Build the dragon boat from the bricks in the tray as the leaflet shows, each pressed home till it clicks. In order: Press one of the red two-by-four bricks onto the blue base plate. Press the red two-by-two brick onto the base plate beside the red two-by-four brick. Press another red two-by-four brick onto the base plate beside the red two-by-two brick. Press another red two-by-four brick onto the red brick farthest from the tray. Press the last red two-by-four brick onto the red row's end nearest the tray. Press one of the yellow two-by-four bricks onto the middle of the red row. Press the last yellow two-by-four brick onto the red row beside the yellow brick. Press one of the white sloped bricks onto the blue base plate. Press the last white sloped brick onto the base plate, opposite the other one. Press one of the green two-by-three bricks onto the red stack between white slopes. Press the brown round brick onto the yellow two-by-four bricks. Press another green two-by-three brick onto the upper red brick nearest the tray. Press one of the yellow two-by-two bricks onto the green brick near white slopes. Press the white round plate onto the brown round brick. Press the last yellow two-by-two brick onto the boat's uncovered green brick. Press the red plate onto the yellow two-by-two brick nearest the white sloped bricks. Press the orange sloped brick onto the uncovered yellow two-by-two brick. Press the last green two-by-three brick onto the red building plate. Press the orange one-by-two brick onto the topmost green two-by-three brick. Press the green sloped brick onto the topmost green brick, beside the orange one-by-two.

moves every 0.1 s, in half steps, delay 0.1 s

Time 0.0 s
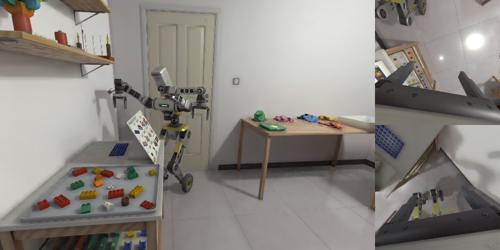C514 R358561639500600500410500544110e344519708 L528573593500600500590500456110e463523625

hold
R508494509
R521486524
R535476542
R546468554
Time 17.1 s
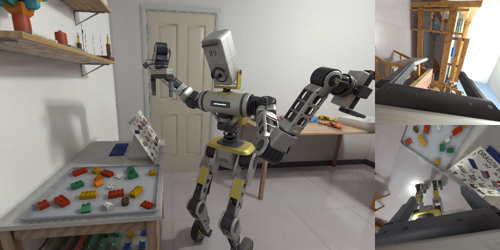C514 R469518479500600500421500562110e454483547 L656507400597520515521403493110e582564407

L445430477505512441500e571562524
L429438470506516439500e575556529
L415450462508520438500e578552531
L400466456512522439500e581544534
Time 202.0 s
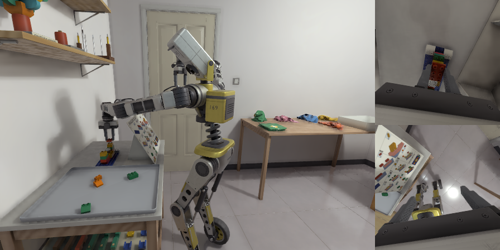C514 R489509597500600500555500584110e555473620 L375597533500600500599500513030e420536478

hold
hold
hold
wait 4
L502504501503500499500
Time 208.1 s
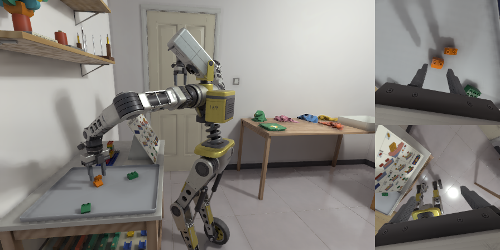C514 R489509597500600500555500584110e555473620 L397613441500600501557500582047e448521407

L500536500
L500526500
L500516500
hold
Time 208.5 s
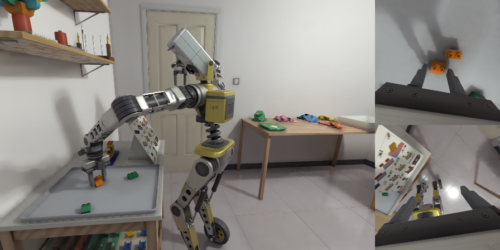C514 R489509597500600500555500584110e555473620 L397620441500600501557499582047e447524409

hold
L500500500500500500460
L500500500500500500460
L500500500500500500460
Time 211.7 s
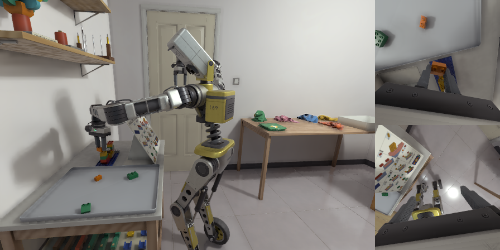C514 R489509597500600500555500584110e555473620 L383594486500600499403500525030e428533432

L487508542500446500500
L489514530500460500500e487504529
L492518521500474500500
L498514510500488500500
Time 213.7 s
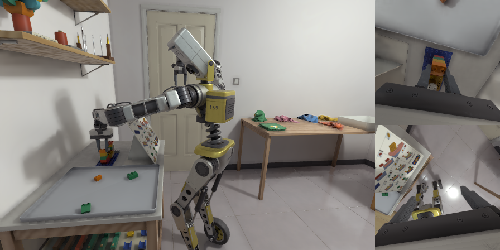C514 R489509597500600500555500584110e555473620 L380601495500600500401500487030e425536440

L505540498
L505542498
hold
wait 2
L503522499
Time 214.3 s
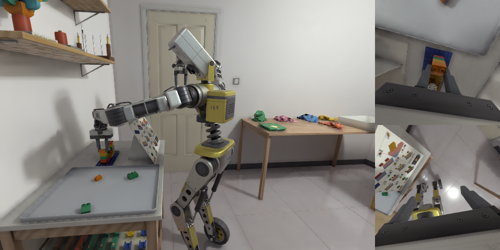C514 R490509597500600500555500584110e555473620 L380601495500600500401499487030e425536440

L501504498498500499513
L500502500500500500500
L500498500
hold
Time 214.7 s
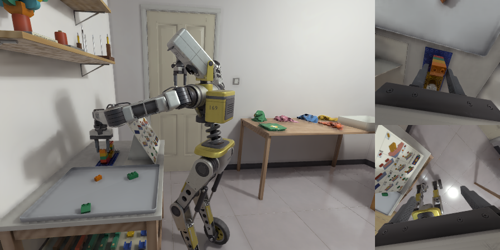C514 R489509597500600500555500584110e555474620 L380601495500600499401499487043e425536440

L500498500
hold
hold
hold
L500486500
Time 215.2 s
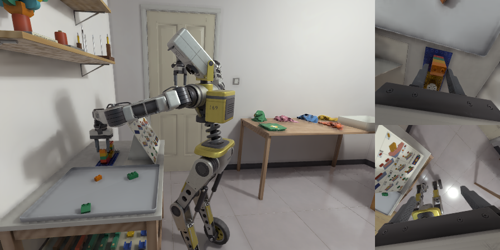C514 R489509597500600500555500584110e555473620 L380601495500600499401500487043e425536440

L501472498
L503466491500504500500
L509468482500510500500
L521476461500518500500
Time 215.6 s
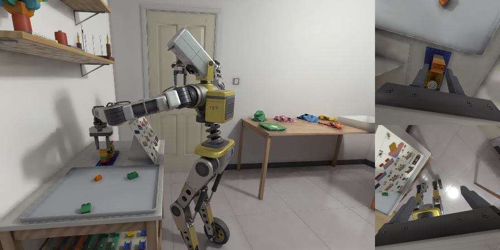C514 R489509597500600500555500584110e555473620 L381594493499600499400499490043e426534437

L535486440500528500504
L545496429501534498500
L551498431501538498500
L555500437500538500500
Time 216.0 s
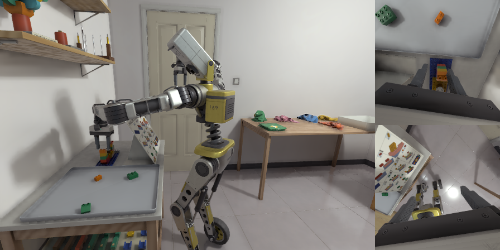C514 R489509597500600500555500584110e555473620 L390592479500600500401500514047e434529422

L560502441498538499500
L564506447499538497500
L568508452501538498500
L572510460500538500500
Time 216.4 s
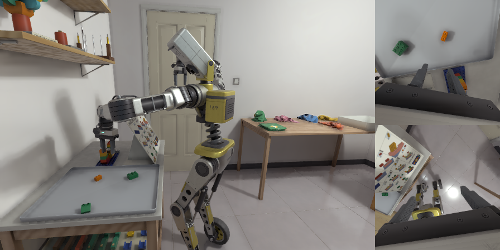C514 R489509597500600500555500584110e555473620 L402593469500600500408500538047e445522410

L576514466500538500500
L580522472501538498500
L582532474501536498500
L576544483500534500500
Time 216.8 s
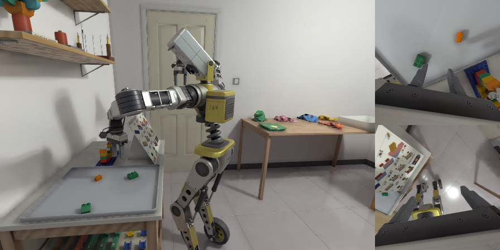C514 R489509597500600500555500584110e555473620 L419597461500600500422500563047e455515403

L567554490500528500500
L544556495500518500500
L520548497500508500500
L504530499
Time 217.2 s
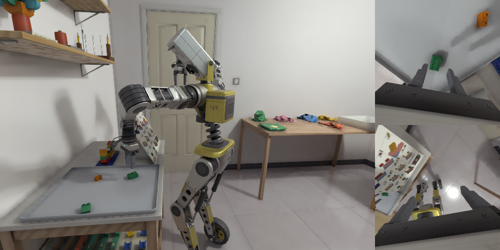C514 R489509597500600500555500584110e555473620 L431608459499600500435500576047e455515403

L500514500
L500506500
L500502500
hold
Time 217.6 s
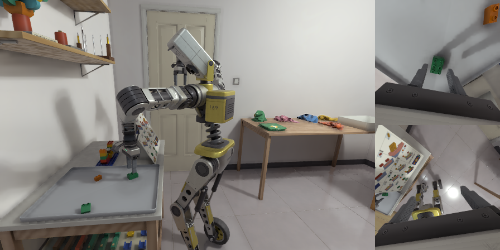C514 R489509597500600500555500584110e555473620 L431611459500600500435500576047e454516404

hold
L500514500
L501528498
L501534498
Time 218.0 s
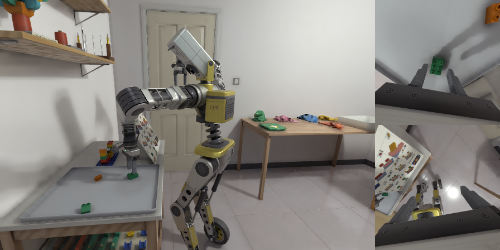C514 R489509597500600500555500584110e555473620 L431614459500600500435500576047e453517404

L500532500
L501524498
L500514500
L498506499
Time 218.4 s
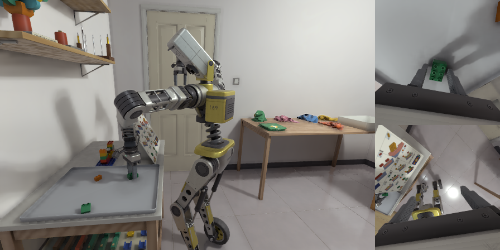C514 R489509597500600500555500584110e555473620 L431620459500600500435500576047e451520406

hold
hold
L500500500500500500460
L500500500500500500460
L500500500500500500461
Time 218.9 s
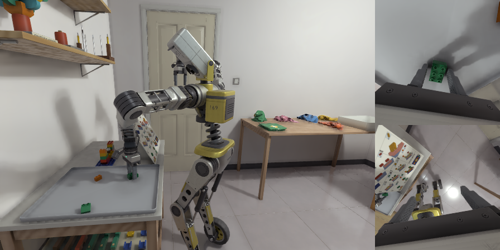C514 R489509597500600500555500584110e555473620 L431620459500600500435500576030e451520406

hold
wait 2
L497486501500502500500
L489470502500506500500
L466452507500516500500
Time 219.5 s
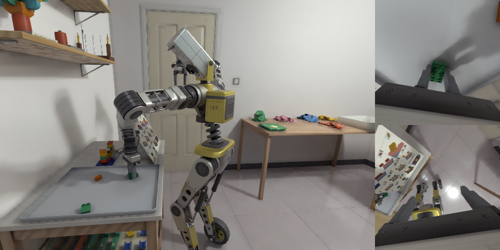C514 R489509597500600500555500584110e555473620 L431618459500600500436500577030e452519405

L440442512501530498500
L420442516501548498500
L409448522500560500500
L411454529499566502500
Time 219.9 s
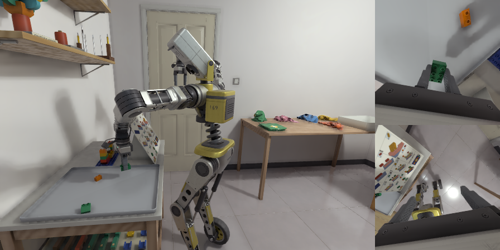C514 R489509597500600500555500584110e555473620 L417606462500600500459500591030e449520407

L417458536500570500500
L425462543500572500500
L433464550502570501500e455522543
L439466557501570503500e452514551
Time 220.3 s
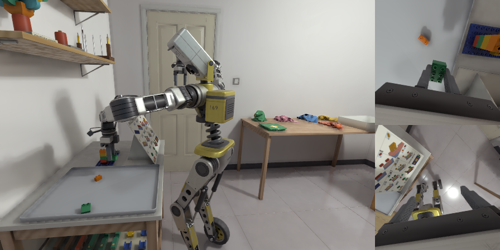C514 R489509597500600500555500584110e555473620 L400597470501600500510499600030e440526415

L442466560499570502500e452516557
L450472563500570500500
L454478568502570501500
L460482575501570503500
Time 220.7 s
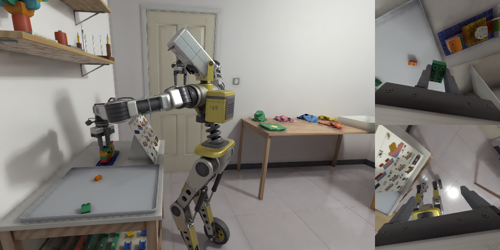C514 R489509597500600500555500584110e555473620 L387590485501600501563499577030e430530428

L464484581499570502500
L466490588500570500500
L470496595502568501500
L474502601501560503500
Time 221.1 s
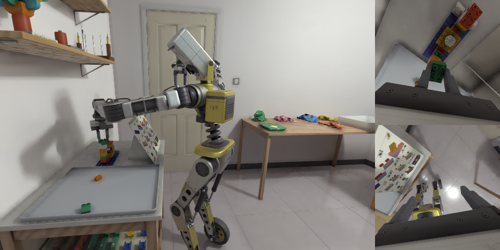C514 R489509597500600500555500584110e555473620 L380587502501600501591499542030e422532446

L477508604501548503500
L484518603500528500500
L489526594
L494530570
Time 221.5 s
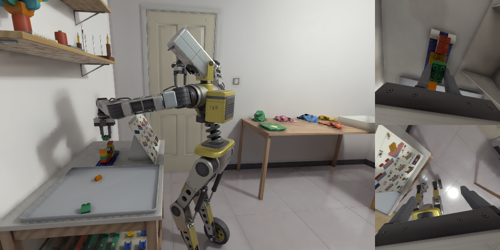C514 R489509597500600500555500584110e555473620 L376590524502600501599498513030e419533469

L496530545
L500522523
L501512509
hold
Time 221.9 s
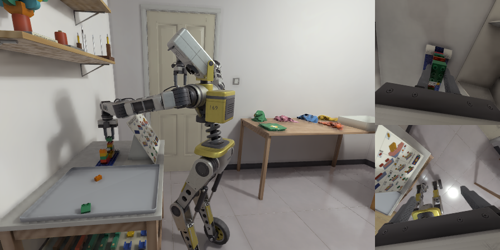C514 R489509597500600500555500584110e555473620 L375595533501600501599499514030e420535476

hold
hold
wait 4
L499504502
L499508502499500502500
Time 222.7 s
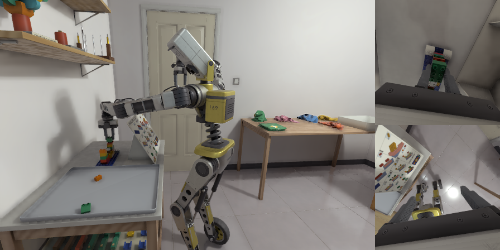C514 R489509597500600500555500584110e555473620 L375596533501600501599499514030e420535476

L501512503
L500512500
L501520498
L503526497
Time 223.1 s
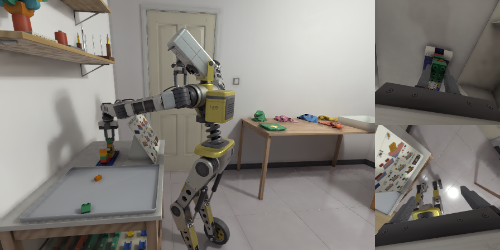C514 R489509597500600500555500584110e555473620 L375598533500600501599500514030e420536477

L506536496499500497500
L506544496497500497500
L506548494
hold
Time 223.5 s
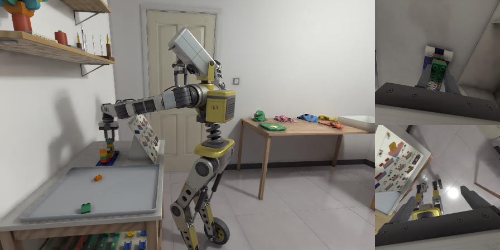C514 R490509597499600500555500584110e555473620 L375599533499600501599500514030e421537478

hold
hold
L503526497499500497500
L501506498499500497514
L500502500
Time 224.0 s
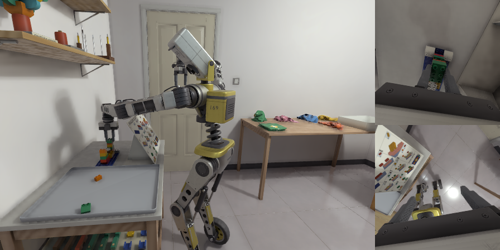C514 R489509597500600500555500584110e555474620 L375599533500600500599500514042e420537477

L500498500500500500500
hold
L500498500
hold
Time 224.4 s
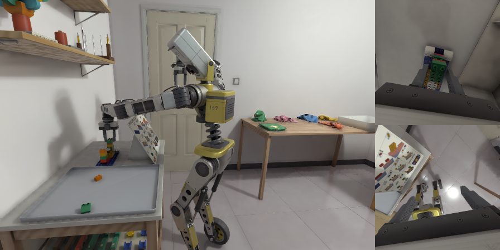C514 R489509597500600500555500584110e555473620 L375599533500600500599500514044e420536477

hold
L500500500
hold
L500498500
L500486500
L501472498
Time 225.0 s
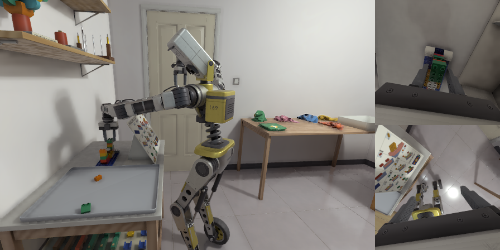C514 R489509597500600500555500584110e555473620 L375598533500600500599500514044e420536477

L502466490500496500500
L504468476500492500500
L509478446500482500500
L515488418500472500504
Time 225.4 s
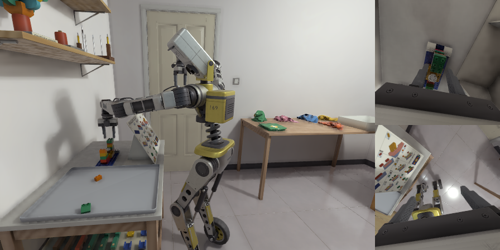C514 R489509597500600500555500584110e555473620 L376591527500600500598500521044e419534469

L520494399500464500500
L522498393501462498500
L521502390501462498500
L521502390500462500500
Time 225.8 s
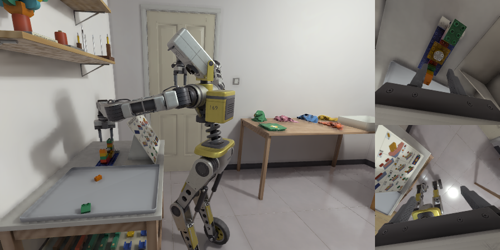C514 R489509597500600500555500584110e555473620 L381590504500600501588500547048e423533445

L521506390500462500500
L521510390501462498500
L521514390501462498500
L521518390499462497500
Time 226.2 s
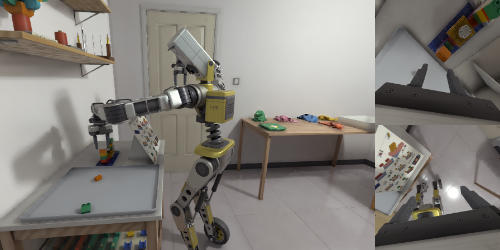C514 R489509597500600500555500584110e555473620 L385592480499600501571500570048e432530425

L521528395498464499500
L519538401500466500500
L517550413500470500500
L513560430500476500500
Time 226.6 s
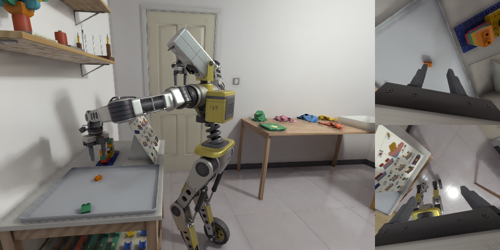C514 R489509597500600500555500584110e555473620 L389600459499600501551500586048e442525413

L508560456500484500500
L503548480
L502530494
L500516500498500499500
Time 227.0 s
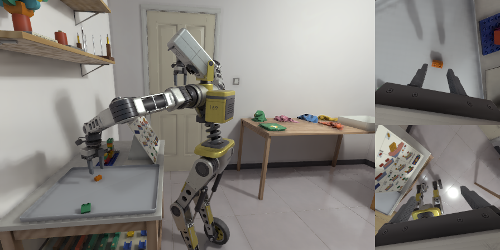C514 R489509597500600500555500584110e555473620 L390610453500600501545500589048e443526412

hold
L499500502500500500500
hold
L500500500
L500502500
L500514500
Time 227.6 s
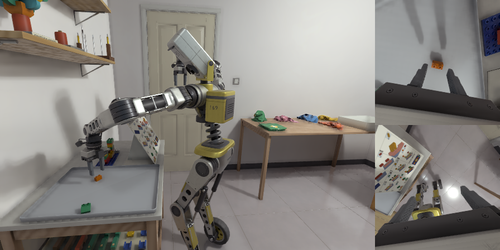C514 R489509597500600500555500584110e555473620 L390611453500600500545500589048e443527413

L500528500
L500534500
L501532498500498500500
L501524498
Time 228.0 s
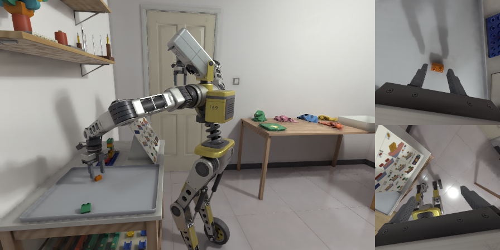C514 R489509597500600500555500584110e555473620 L390618453500600500544500590048e441529414

L500514500
L500506500
hold
hold
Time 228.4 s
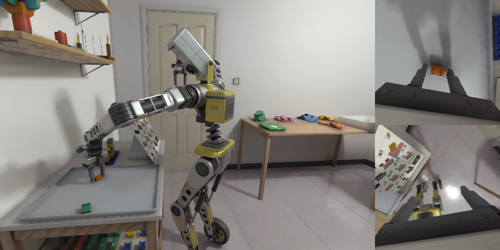C514 R489509597500600500555500584110e555473620 L391620453500600500544500590048e441530415

L500500500500500500460
L500500500500500500460
L500500500500500500463
hold
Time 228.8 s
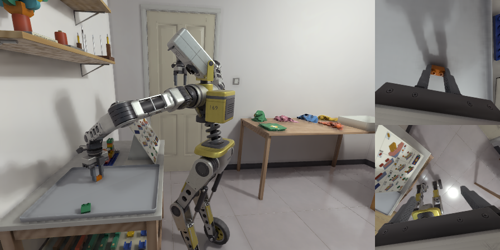C514 R489509597500600500555500584110e555473620 L391620453500600500544500590030e441530415

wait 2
L500486500
L499468502500502500500
L497442509500504500500
L497422520500508500500
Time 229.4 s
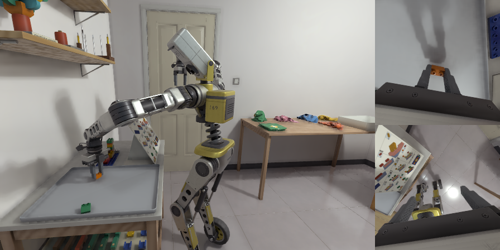C514 R489509597500600500555500584110e555473620 L390613454500600500545500589030e442527413

L492412540500514500500
L488418562500522500500
L486432580501530498500e466508535
L482446589501534498500e457512548
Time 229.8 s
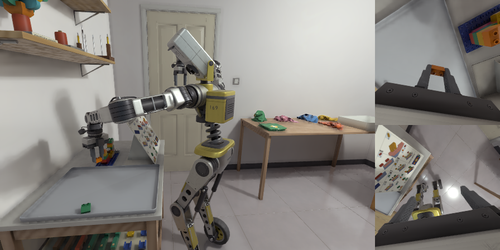C514 R489509597500600500555500584110e555473620 L388596466500600501559500581030e439527416

L480458595500536500500e454516558
L481470599500536500500e453514566
L480480601500536500500
L480484601499536502500
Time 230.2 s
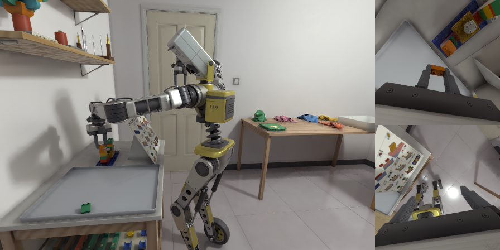C514 R489509597500600500555500584110e555473620 L384588487501600500578499562030e429530430

L481490599499538502500
L481494599502538501500
L479498599502536501500
L479500599500536500500
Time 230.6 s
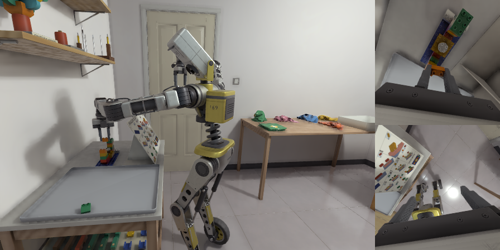C514 R489509597500600500555500584110e555473620 L379587511500600501594499535030e421532449

L481504593500534500500
L485508582501530503500
L489514560501522503500
L493518536502514501500
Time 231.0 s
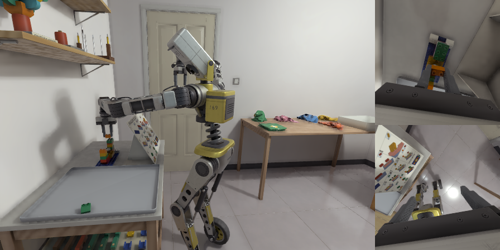C514 R489509597500600500555500584110e555473620 L376588526500600500599500516030e419532468

L496516516
L499510504500502500500
L500506500
L500502500
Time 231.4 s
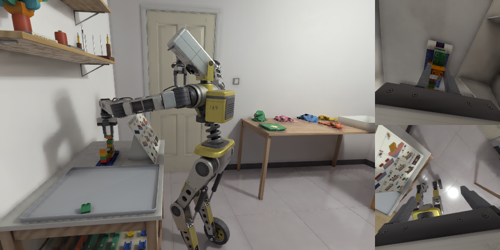C514 R489509597500600500555500584110e555473620 L376591528500600501599500513030e419533470

hold
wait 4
L500504500
L500508500
L500512500
